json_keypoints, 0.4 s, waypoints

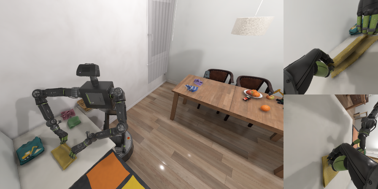R 348 -341 798, 51 -14 -85, -13 96 -23, 0, tips 16 47 121, 22 56 125, 3 56 125, -13 51 121, -28 53 109. L 461 -148 798, 38 -42 -82, -56 60 -57, 0, tips 16 -43 123, 22 -56 125, 4 -54 125, -13 -50 122, -27 -52 109. Base. Camera 860 539 1774, -81 -10 -58, -10 99 -4
{"right": {"points": [287.7, -324.0, 899.8, 349.8, -350.2, 800.0, 347.1, -330.9, 795.3], "thumb": [15.5, 47.5, 121.3], "index": [21.6, 56.0, 124.9], "middle": [3.2, 55.7, 124.7], "ring": [-12.6, 51.2, 121.3], "little": [-27.5, 52.9, 109.4]}, "left": {"points": [414.7, -97.7, 896.3, 455.1, -142.1, 792.0, 466.3, -154.1, 803.4], "thumb": [16.5, -43.3, 122.7], "index": [22.3, -55.8, 125.3], "middle": [3.9, -54.1, 124.5], "ring": [-12.7, -49.8, 121.8], "little": [-27.2, -51.6, 109.4]}, "base": [0.0, 0.0, 0.000]}

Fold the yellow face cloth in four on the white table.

{"right": {"points": [287.5, -323.5, 892.3, 349.6, -349.5, 792.5, 346.9, -330.2, 787.8], "thumb": [17.6, 58.7, 116.3], "index": [19.9, 45.9, 121.4], "middle": [3.8, 50.9, 122.4], "ring": [-12.6, 51.1, 121.3], "little": [-27.5, 52.8, 109.4]}, "left": {"points": [414.0, -96.7, 887.9, 454.8, -141.4, 783.8, 466.0, -153.4, 795.3], "thumb": [17.2, -58.5, 116.3], "index": [20.6, -43.4, 120.4], "middle": [4.3, -50.5, 122.6], "ring": [-12.7, -50.2, 121.8], "little": [-27.1, -51.6, 109.4]}}
